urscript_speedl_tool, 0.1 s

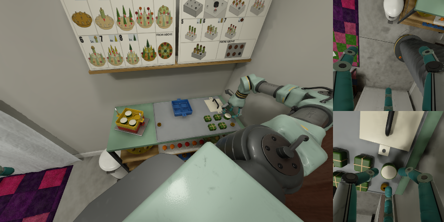R 432 571 498, 0 100 0, 99 0 -12, 52, tips 0 -34 146, 29 17 147, -29 17 146. L -442 298 7, 0 100 0, 64 0 77, 142, tips 0 82 147, 71 -41 147, -71 -41 147. Base. Head -39 48. Camera 634, 0 74 67, 100 0 0

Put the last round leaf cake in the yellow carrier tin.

speedl(in_tool([-0.005, 0.000, 0.057, 0.00, 0.00, 0.00]), a=5) # right
rq_move(161) # right
set_thumb([0.000, 0.000, 0.000]) # right
set_index([0.000, 0.000, 0.000]) # right
set_middle([0.000, 0.000, 0.000]) # right
speedl(in_tool([0.000, 0.000, 0.000, 0.00, 0.00, 0.00]), a=5) # left
rq_move(0) # left
set_thumb([0.000, 0.000, 0.000]) # left
set_index([0.000, 0.000, 0.000]) # left
set_middle([0.000, 0.000, 0.000]) # left
set_base([0.000, 0.000, 0.00])
set_head([0.00, 0.00])
